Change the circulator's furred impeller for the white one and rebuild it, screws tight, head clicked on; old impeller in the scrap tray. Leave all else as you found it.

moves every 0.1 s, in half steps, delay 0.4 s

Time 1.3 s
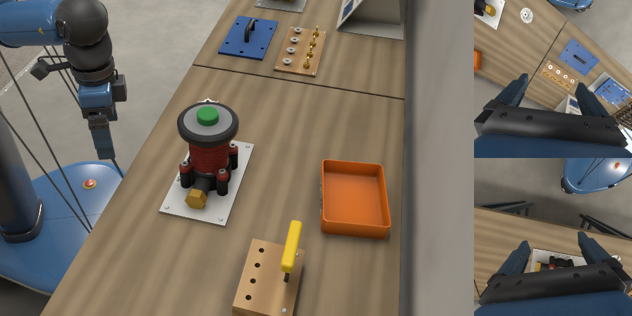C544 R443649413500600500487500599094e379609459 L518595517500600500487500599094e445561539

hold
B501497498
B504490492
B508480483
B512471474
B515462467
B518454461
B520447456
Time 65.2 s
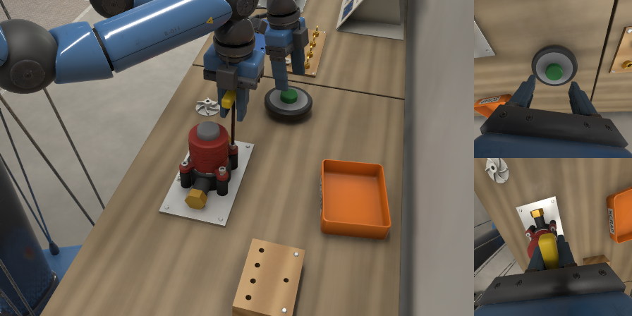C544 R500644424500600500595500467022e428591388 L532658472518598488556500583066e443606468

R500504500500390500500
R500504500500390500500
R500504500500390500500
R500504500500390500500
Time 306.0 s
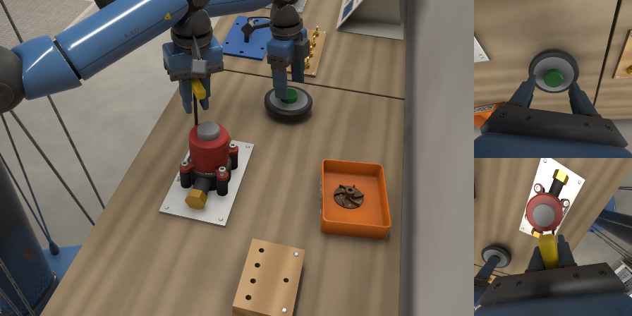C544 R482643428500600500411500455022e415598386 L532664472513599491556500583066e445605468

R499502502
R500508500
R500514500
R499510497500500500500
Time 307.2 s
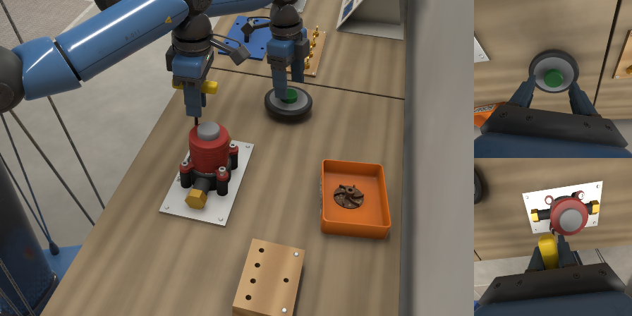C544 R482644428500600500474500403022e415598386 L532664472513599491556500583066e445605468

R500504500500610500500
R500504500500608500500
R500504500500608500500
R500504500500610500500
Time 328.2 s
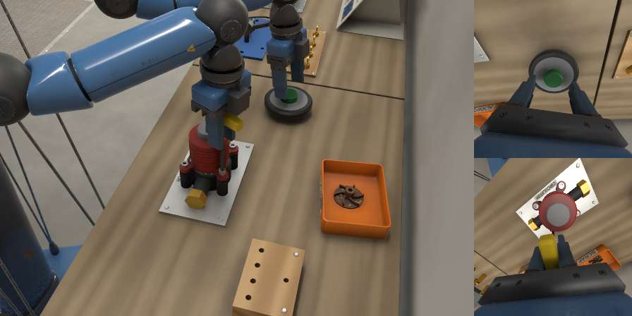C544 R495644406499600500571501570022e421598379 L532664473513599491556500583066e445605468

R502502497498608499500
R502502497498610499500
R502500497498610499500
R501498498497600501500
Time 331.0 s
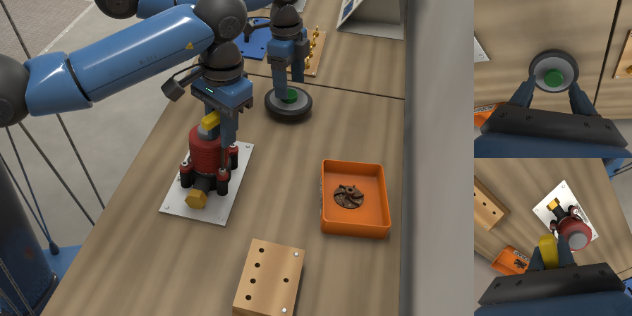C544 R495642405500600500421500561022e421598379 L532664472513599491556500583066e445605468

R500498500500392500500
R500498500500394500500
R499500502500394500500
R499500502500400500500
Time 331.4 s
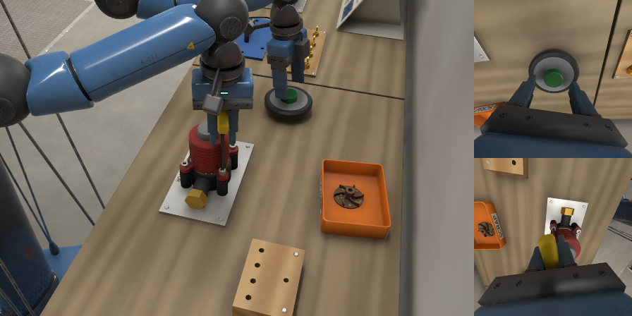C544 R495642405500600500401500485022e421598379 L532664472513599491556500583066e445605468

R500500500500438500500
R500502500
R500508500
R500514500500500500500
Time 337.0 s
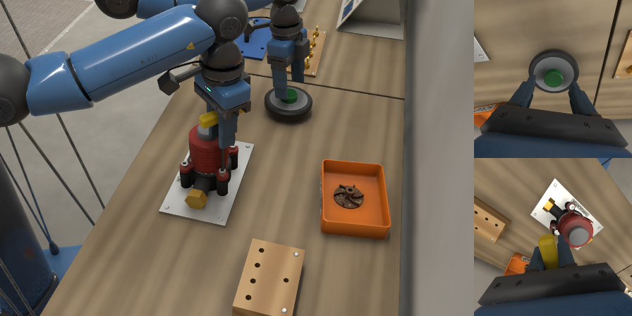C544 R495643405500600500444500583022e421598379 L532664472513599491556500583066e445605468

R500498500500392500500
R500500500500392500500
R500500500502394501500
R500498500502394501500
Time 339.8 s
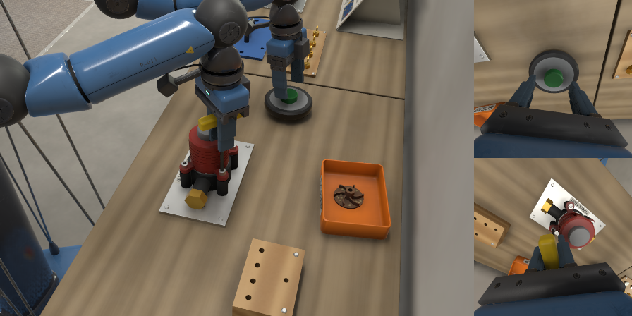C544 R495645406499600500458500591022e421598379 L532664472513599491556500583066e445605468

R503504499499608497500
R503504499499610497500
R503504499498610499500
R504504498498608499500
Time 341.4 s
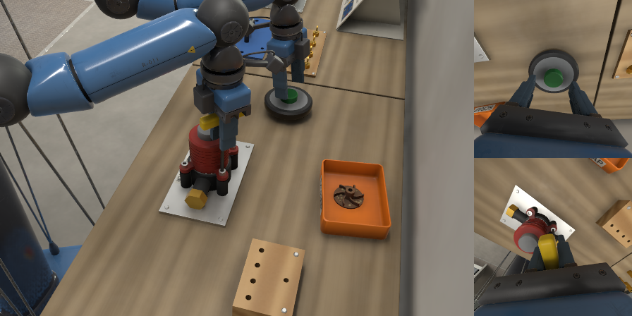C544 R495644406500600501553501415022e421598379 L532664472513599491556500583066e445605468

R499500502500394500500
R499500502500394500500
R498500499500392500500
R498498499502394501500
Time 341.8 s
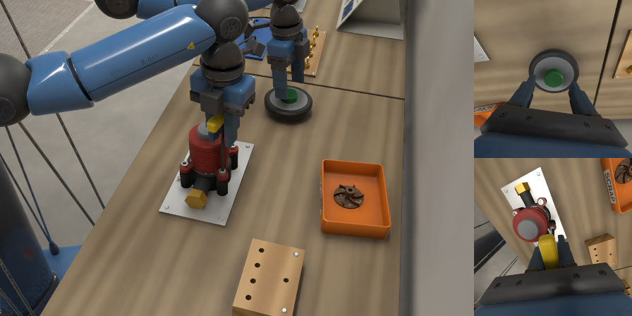C544 R495643406500600500593500464022e421598379 L532664472513599491556500583066e445605468

R498498499502394501500
R498498499500394500500
R498500499500392500500
R500500500500392500500
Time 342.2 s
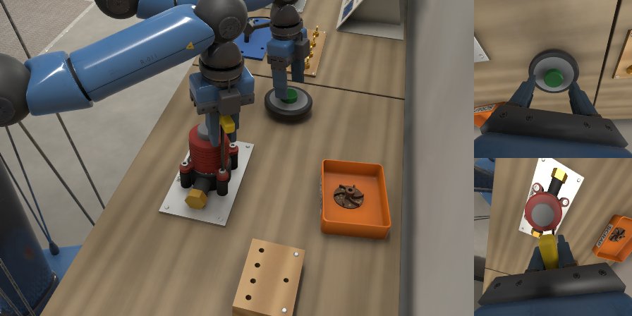C544 R495643406500600500590500543022e421598379 L532664472513599491556500583066e445605468

R501500498500394500500
R501498498500394500500
R500498500500394500500
R500498500500394500500
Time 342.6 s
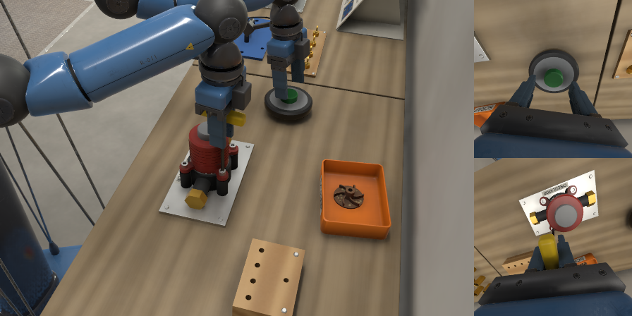C544 R495643406500600500530500595022e421598379 L532664472513599491556500583066e445605468

R498500499500392500500
R499500497500392500500
R501500498500394500500
R502498501500394500500
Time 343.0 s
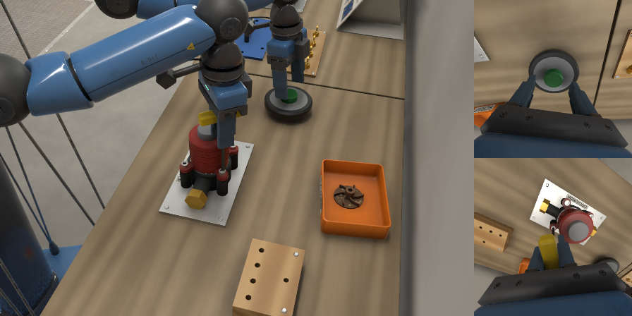C544 R495643406500600500452500588022e421598379 L532664472513599491556500583066e445605468

R500498500500394500500
R500498500500392500500
R500500500500394500500
R500500500500394500500
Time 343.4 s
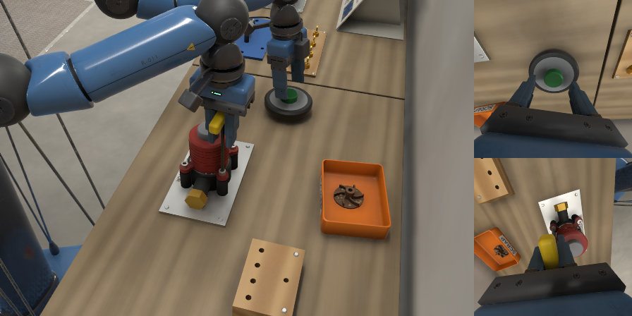C544 R495643405500600500403500526022e421598379 L532664472513599491556500583066e445605468

R500500500502392501500
R501498503502400501500
R501500503501440498500
R500502500501480498500
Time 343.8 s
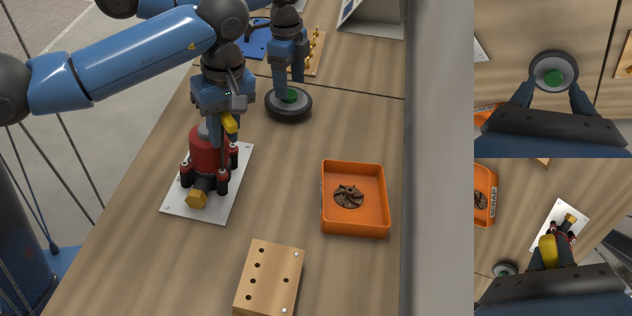C544 R495643405500600499410499456022e421597379 L532664472513599491556500583066e445605468

R498508499500496500500
R498514499
hold
hold
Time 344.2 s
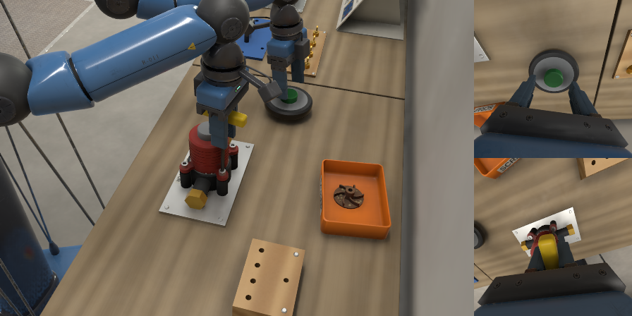C544 R496643406500600500457500410022e421597379 L532664472513599491556500583066e445605468

hold
R500504500500544500500
R498504499500586500500
R498504499500602500500
R500504500500602500500
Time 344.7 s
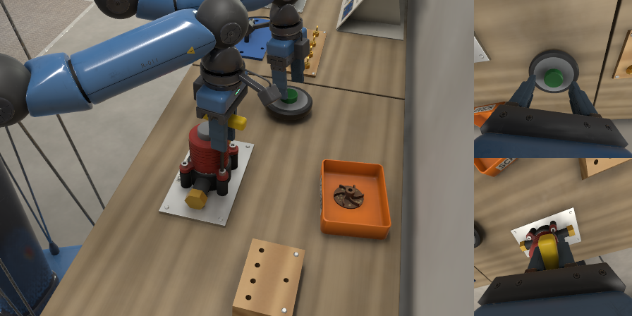C544 R495645406500600500458500409022e421598379 L532664472513599491556500583066e445605468

R500504500500602500500
R500504500500604500500
R500504500500604500500
R500504500500604500500
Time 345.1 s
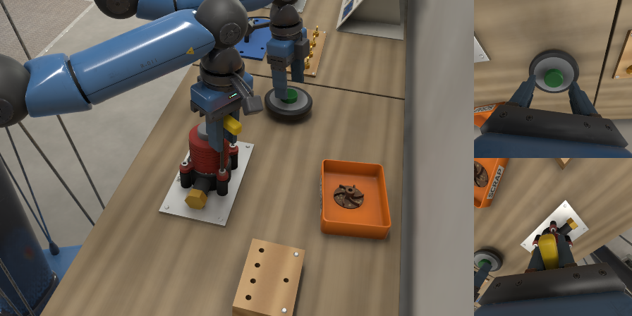C544 R495645405500600500419500441022e421598379 L532664472513599491556500583066e445605468

R500504500500604500500
R500504500500602500500
R502504501498602499500
R502504501499604497500
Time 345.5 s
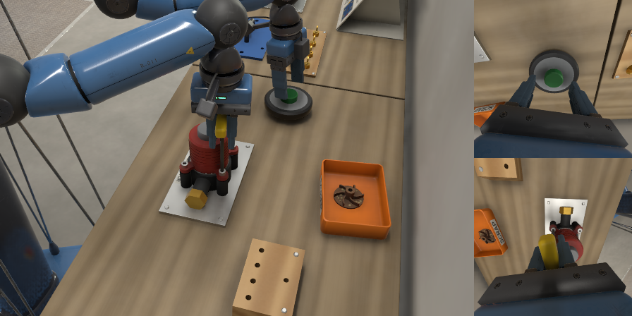C544 R495645405500600500401500515022e421598379 L532664472513599491556500583066e445605468

R502504501499604497500
R503504499501602498500
R503504499501602498500
R503504499499604497500
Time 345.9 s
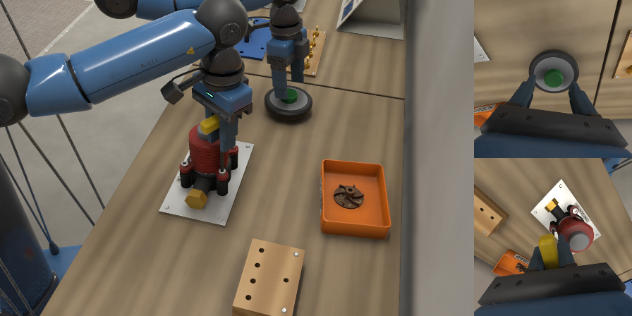C544 R495645405499600500440500580022e421598379 L532664472513599491556500583066e445605468

R503504499498604499500
R503504499498604499500
R503504499498602499500
R503504499498602499500
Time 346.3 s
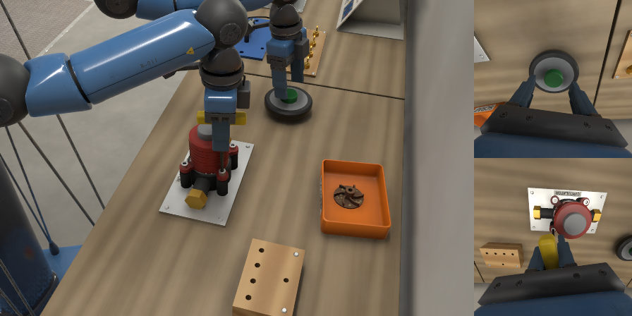C544 R495645406499600500513500599022e421598379 L532664472513599491556500583066e445605468

R503504499498604499500
R504504498498604499500
R502504497498602499500
R502504497497604498500
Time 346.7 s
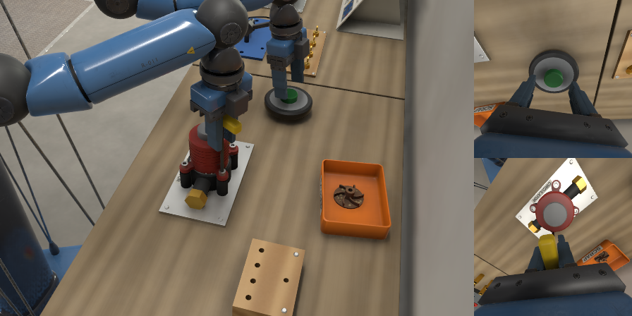C544 R495645406499600500572501569022e421598379 L532664472513599491556500583066e445605468

R502504497497606498500
R502504497498598499500
R502504497498562499500
R501504498497526501500
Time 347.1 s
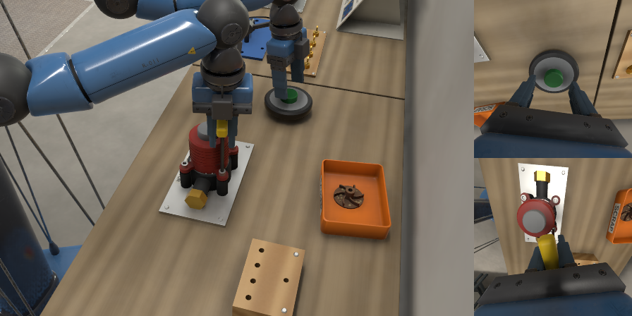C544 R495645406499600501599501490022e421598379 L532664472513599491556500583066e445605468

hold
hold
R501502498499498502500 L500508500
R501502498499492502500 L500516500
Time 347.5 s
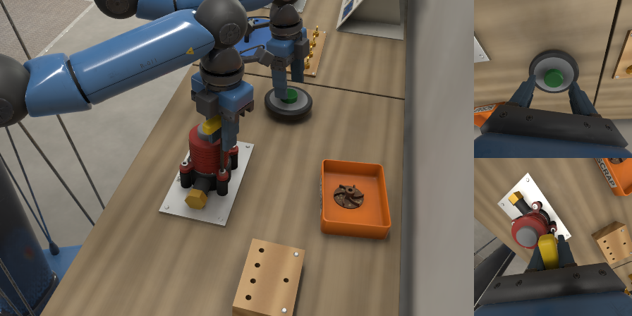C544 R495645406500600501574500433022e421598379 L532664472513599491556500583066e445605468

R501500498500492500500 L500520500
R501498498498492499500 L500522500
R501488498 L500516500
R500476496 L500508500500500500460
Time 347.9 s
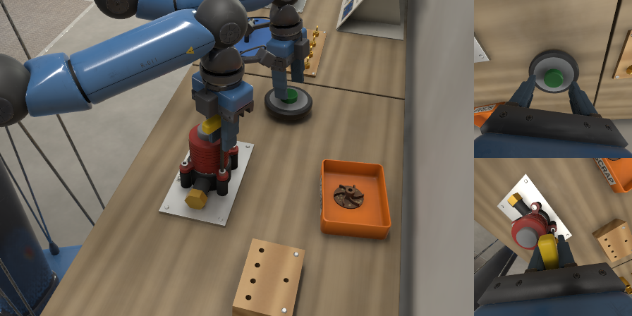C544 R495645406500600500573500432022e421598379 L532664472513599491556500583066e445605468

R502474492500498500500 L500502500500500500460
R506478485500496500500 L500502500500500500460
R517486463500492500500
R528494440500486500500
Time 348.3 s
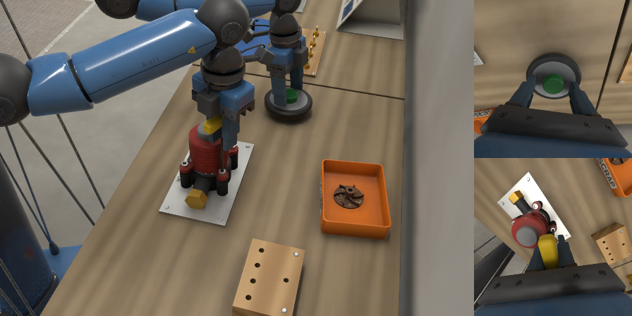C544 R495644406500600500577500436022e421598379 L532669473513599491556500583066e445605468

R539498421500482500500 L501498498500500500460
R545500406500480500500 L499498497500500500460
R545500401500478500500
R545500401498478499500
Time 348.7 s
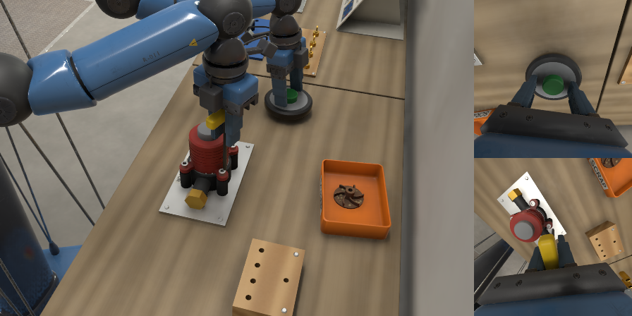C544 R497640402500600500579500439022e423597378 L532670473513599491556500583055e445605468

R544500403498478499500
R543500405500478500500
R542504407501480498500
R541510413499482497500
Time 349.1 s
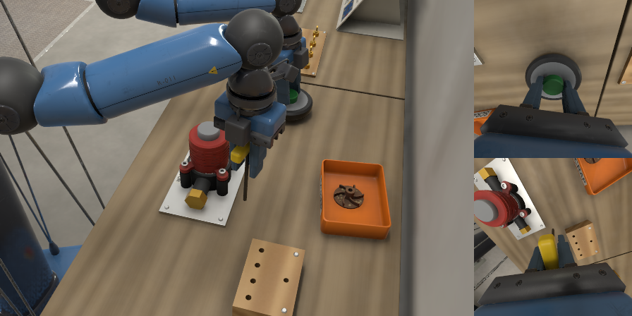C544 R507640382499600500588501452022e429594371 L532670472513599491556500583039e445605468

R530520436498486499500
R517528463500492500500
R506524485
R501512498498498499500 L499498502
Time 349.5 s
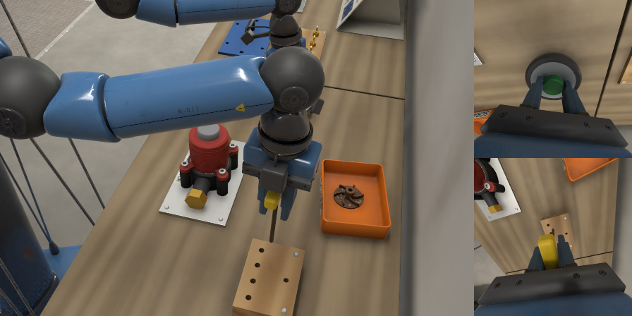C544 R515640364499600500594501465022e437588363 L532670472513599491556500583039e445605468

R496504502
R497502501
hold
hold
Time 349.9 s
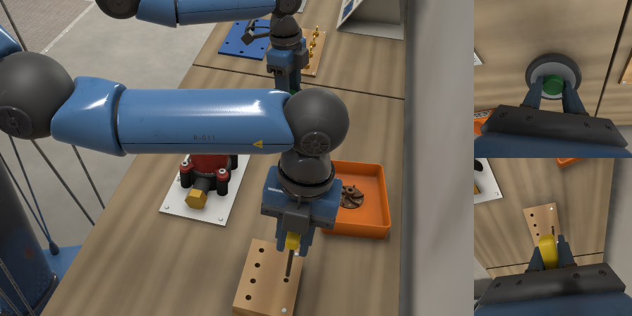C544 R522646351500600500596500473022e442584358 L532670472513599491556500583039e445605468

R500498500
hold
hold
hold
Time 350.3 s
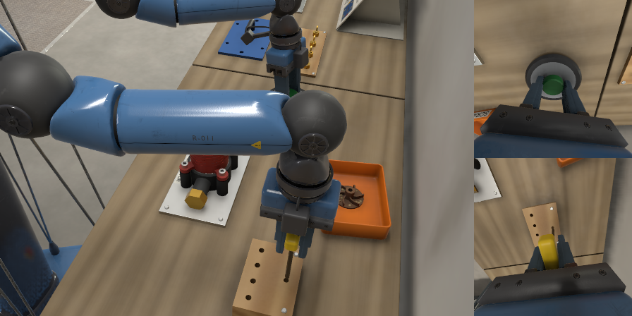C544 R521647351500600499597500474022e442584358 L532670472513599491556500583039e445605468

hold
R498498499
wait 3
R497506501 L500486500
R498514503 L498470499
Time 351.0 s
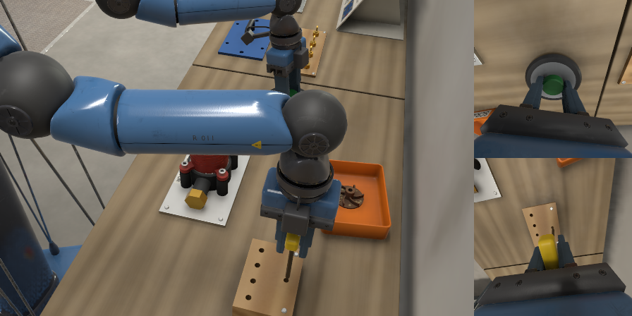C544 R521647351500600500597500474022e442584358 L532670472513599491556500583039e445605468

R498518503 L496446495
R499520502 L490422490
R498530499 L479410476
R498536499 L467410460
R498534499 L456420445
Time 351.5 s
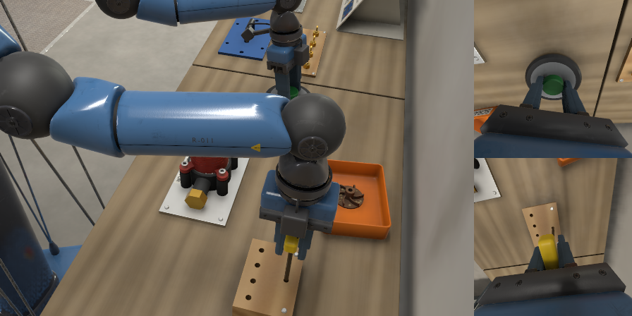C544 R521648351500600500597500474022e442584359 L532667472513599491556500583039e445605468

R498528499 L446434434
R500518500 L439450426
R500510500 L436462419
L433474415
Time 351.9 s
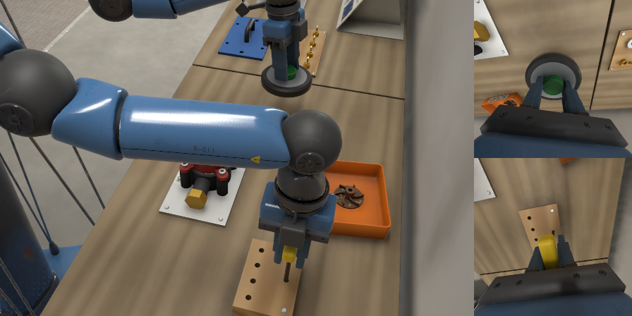C544 R521654352500600500597500474022e442584359 L529651469513599491556500583039e442606466

L432482414
L430486413
L432488414
L433488415
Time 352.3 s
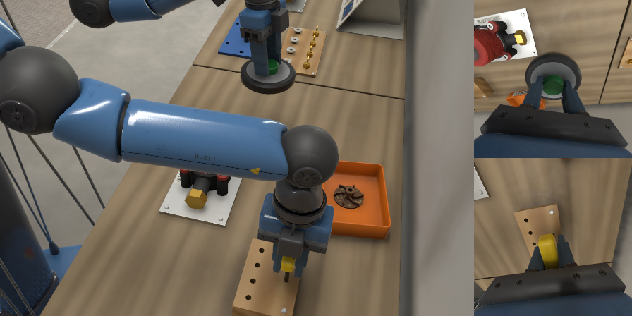C544 R521659351500600500597500474022e444582358 L515637451513599492556500583039e433608463

L436488419
L447496435
L462504453
L479506472
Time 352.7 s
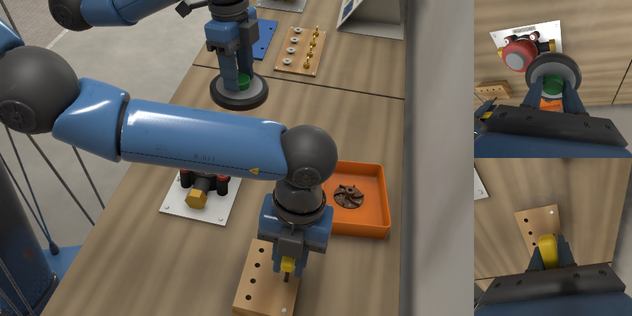C544 R521659351500600500597500474022e443583358 L501633433513599492556499583039e424609462

L491508488
hold
hold
hold
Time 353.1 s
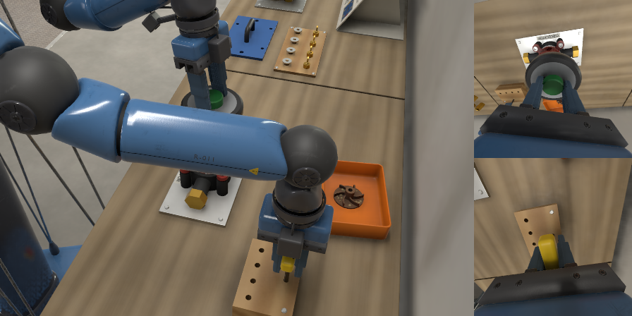C544 R521659351500600500597500474022e443583358 L489633419513599492556500583039e421609463

R498502499502500501530 L498508499
L498520499
L499524502
L499524502
